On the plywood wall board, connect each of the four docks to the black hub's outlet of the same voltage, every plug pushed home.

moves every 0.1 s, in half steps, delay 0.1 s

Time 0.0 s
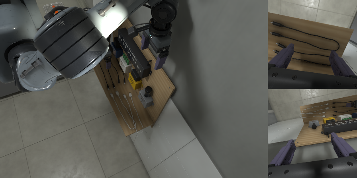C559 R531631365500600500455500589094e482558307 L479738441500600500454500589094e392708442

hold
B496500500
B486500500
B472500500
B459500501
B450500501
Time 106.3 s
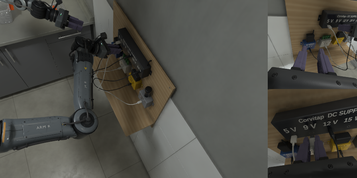C559 R501685421579547540545500411016e470664310 L449680454591541504504501400030e311641469

R513498505
R511498506
R511500506
R514498507
R516496507500500500500
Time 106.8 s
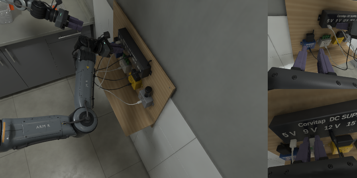C559 R503685423579547540546500411016e470664311 L448680454591541503504500400030e311641469

R518494508
R523494511
R523492511e499498506
hold
hold
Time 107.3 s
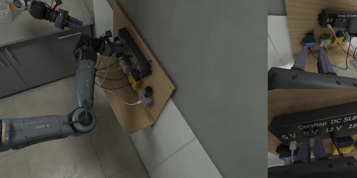C559 R505684423578549540546499411016e469665312 L448680454591541503504500400030e311641469

hold
hold
R511494506
R507496503
R500498500
R496500499
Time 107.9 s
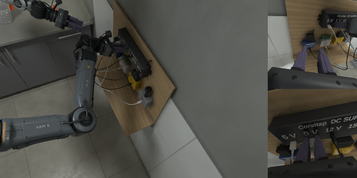C559 R505684423578548540546500411016e469665312 L448680454591541503504500400030e311641469

R496500499
hold
hold
R495500497500500500514
hold
hold
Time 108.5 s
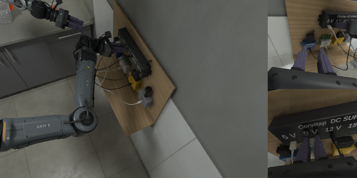C559 R505685423579547540546500411016e470664311 L449680454591541504504501400030e311641469

hold
hold
hold
R493492497
R482478492
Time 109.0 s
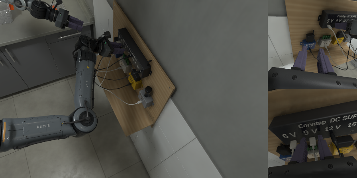C559 R504684423579547540546500411030e470664311 L449680454591541504504501400030e311641469

R472466485
R465456479
R465452469
R472452455502498498500
R486460435503494493500
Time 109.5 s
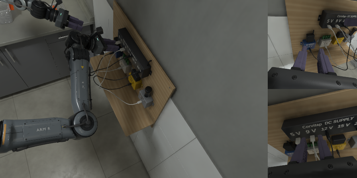C559 R495673417578547541546500411030e470666308 L448680454591541503504501400030e311641469

R505474417504490491500
R515484409504490491500
R519486406504490491500
R519488408507488492500
R519494408507488492500
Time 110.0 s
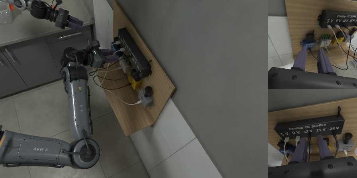C559 R497667393578538550554500416030e475666283 L448680454591541503504500400030e311640469

R519500408503488493500e483486375
R519510410500486498500e457514378
R516522411498484502500e448508382
R519524410498486502500
R521524409498486500500
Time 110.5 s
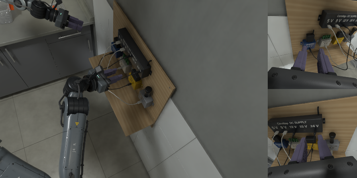C559 R502669368571536561565500424030e467664249 L448680454591541503503500400030e311640469

R518524414498486502500
R515520425498486502500
R513516444498490500500
R509510465500494500500
R503504485
